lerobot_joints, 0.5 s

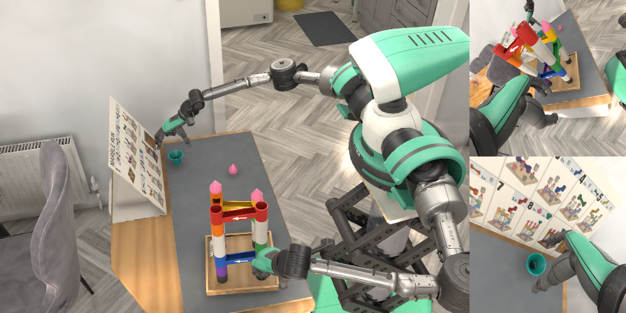R joints 79 56 -80 59 74 -43 18, 660 -466 824, 0 0 -100, 98 -18 0, 96, tips 15 -12 123, 24 106 124, 6 106 125, -10 40 66, -21 39 60. L joints 77 81 -69 108 114 -65 -49, 454 284 935, 1 0 -100, -34 94 0, 46, tips 15 -16 124, 24 -77 125, 7 -77 125, -10 -40 66, -22 -39 60. Torso joints 225. Base. Camera 647 967 1942, -12 -76 -64, -98 19 -4
{"right_j1.pos": 79.3, "right_j2.pos": 55.9, "right_j3.pos": -80.4, "right_j4.pos": 58.5, "right_j5.pos": 73.5, "right_j6.pos": -43.1, "right_j7.pos": 17.9, "right_grip.pos": 100, "right_thumb_x.pos": 15.3, "right_thumb_y.pos": -11.9, "right_thumb_z.pos": 123.1, "right_index_x.pos": 23.9, "right_index_y.pos": 106.4, "right_index_z.pos": 124.0, "right_middle_x.pos": 5.8, "right_middle_y.pos": 105.7, "right_middle_z.pos": 125.0, "right_ring_x.pos": -9.8, "right_ring_y.pos": 40.0, "right_ring_z.pos": 66.0, "right_little_x.pos": -21.3, "right_little_y.pos": 39.2, "right_little_z.pos": 59.7, "left_j1.pos": 77.1, "left_j2.pos": 81.0, "left_j3.pos": -68.6, "left_j4.pos": 107.9, "left_j5.pos": 113.9, "left_j6.pos": -65.1, "left_j7.pos": -49.5, "left_grip.pos": 48, "left_thumb_x.pos": 14.9, "left_thumb_y.pos": -16.0, "left_thumb_z.pos": 124.1, "left_index_x.pos": 23.8, "left_index_y.pos": -77.4, "left_index_z.pos": 125.1, "left_middle_x.pos": 6.7, "left_middle_y.pos": -77.3, "left_middle_z.pos": 125.0, "left_ring_x.pos": -9.9, "left_ring_y.pos": -40.4, "left_ring_z.pos": 65.9, "left_little_x.pos": -21.7, "left_little_y.pos": -39.2, "left_little_z.pos": 60.0, "t1.pos": 224.6, "forward.pos": 0.0, "left.pos": 0.0, "turn_left.pos": 0.0}

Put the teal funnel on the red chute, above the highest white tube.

{"right_j1.pos": 78.0, "right_j2.pos": 54.9, "right_j3.pos": -80.3, "right_j4.pos": 57.0, "right_j5.pos": 73.6, "right_j6.pos": -41.6, "right_j7.pos": 17.5, "right_grip.pos": 76, "right_thumb_x.pos": 15.3, "right_thumb_y.pos": 3.3, "right_thumb_z.pos": 124.2, "right_index_x.pos": 23.5, "right_index_y.pos": 90.3, "right_index_z.pos": 125.6, "right_middle_x.pos": 6.3, "right_middle_y.pos": 90.8, "right_middle_z.pos": 125.4, "right_ring_x.pos": -9.9, "right_ring_y.pos": 40.2, "right_ring_z.pos": 65.3, "right_little_x.pos": -21.2, "right_little_y.pos": 39.2, "right_little_z.pos": 59.4, "left_j1.pos": 77.1, "left_j2.pos": 81.0, "left_j3.pos": -68.6, "left_j4.pos": 108.0, "left_j5.pos": 113.9, "left_j6.pos": -65.1, "left_j7.pos": -49.5, "left_grip.pos": 48, "left_thumb_x.pos": 14.7, "left_thumb_y.pos": -16.2, "left_thumb_z.pos": 124.2, "left_index_x.pos": 23.7, "left_index_y.pos": -76.8, "left_index_z.pos": 125.1, "left_middle_x.pos": 6.6, "left_middle_y.pos": -76.8, "left_middle_z.pos": 125.0, "left_ring_x.pos": -9.9, "left_ring_y.pos": -40.4, "left_ring_z.pos": 65.4, "left_little_x.pos": -21.5, "left_little_y.pos": -39.2, "left_little_z.pos": 59.5, "t1.pos": 224.6, "forward.pos": 0.0, "left.pos": 0.0, "turn_left.pos": 0.0}
